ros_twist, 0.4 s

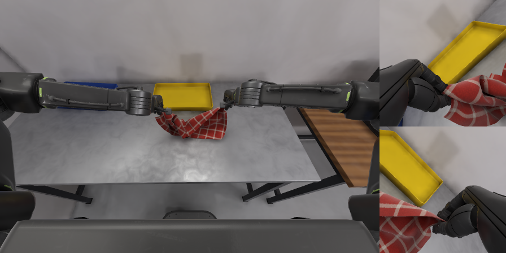R 553 -159 1032, 10 1 -100, 99 10 10, 0, tips 12 31 106, 17 41 105, 4 39 106, -10 38 102, -24 40 92. L 521 125 1032, 9 -1 -100, -99 4 -9, 0, tips 12 -33 105, 20 -42 106, 4 -36 104, -11 -38 102, -23 -39 92. Base. Head 0 54. Camera 127 0 1479, 58 0 -81, 0 -100 0

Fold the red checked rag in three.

right_twist: {linear: {x: 0.072, y: -0.038, z: 0.194}, angular: {x: 0.00, y: -0.17, z: 0.17}}
right_gripper: {position: 0.000}
right_thumb: {thumb_x: 0.000, thumb_y: 0.000, thumb_z: 0.000}
right_index: {index_x: 0.000, index_y: 0.000, index_z: 0.000}
right_middle: {middle_x: 0.000, middle_y: 0.000, middle_z: 0.000}
right_ring: {ring_x: 0.000, ring_y: 0.000, ring_z: 0.000}
right_little: {little_x: 0.000, little_y: 0.000, little_z: 0.000}
left_twist: {linear: {x: 0.117, y: 0.089, z: 0.193}, angular: {x: -0.01, y: -0.15, z: -0.24}}
left_gripper: {position: 0.000}
left_thumb: {thumb_x: 0.000, thumb_y: 0.000, thumb_z: 0.000}
left_index: {index_x: 0.000, index_y: 0.000, index_z: 0.000}
left_middle: {middle_x: 0.000, middle_y: 0.000, middle_z: 0.000}
left_ring: {ring_x: 0.000, ring_y: 0.000, ring_z: 0.000}
left_little: {little_x: 0.000, little_y: 0.000, little_z: 0.000}
cmd_vel: {linear: {x: 0.000, y: 0.000}, angular: {z: 0.000}}
head: {pan: 0.00, tilt: 0.00}
